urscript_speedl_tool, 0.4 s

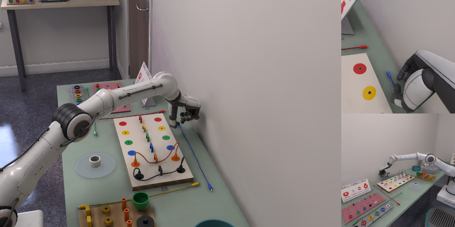R 82 962 1440, 3 100 -3, 65 0 76, 3, tips 25 48 155, 25 85 157, 9 62 106, -14 57 94, -30 56 85. Base. Camera 1002, 2 53 85, 100 -4 0

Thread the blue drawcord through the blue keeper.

speedl(in_tool([0.001, 0.016, 0.027, 0.03, 0.06, -0.03]), a=5)
rq_move(248)
set_thumb([0.000, 0.000, 0.000])
set_index([0.000, 0.000, 0.000])
set_middle([0.000, 0.000, 0.000])
set_ring([0.000, 0.000, 0.000])
set_little([0.000, 0.000, 0.000])
set_base([0.000, 0.000, 0.000])
